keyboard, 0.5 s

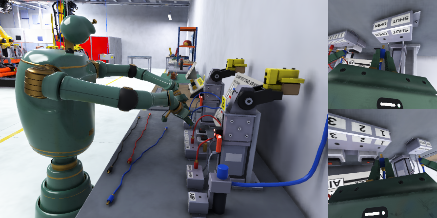R 153 395 1165, 60 70 38, -52 -2 85, 15. L 163 394 1361, 55 71 -44, 63 -1 78, 14. Base. Camera 494, 1 27 96, 100 -3 0

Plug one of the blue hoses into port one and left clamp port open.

R> f3 w1 x15 L> f3 x14
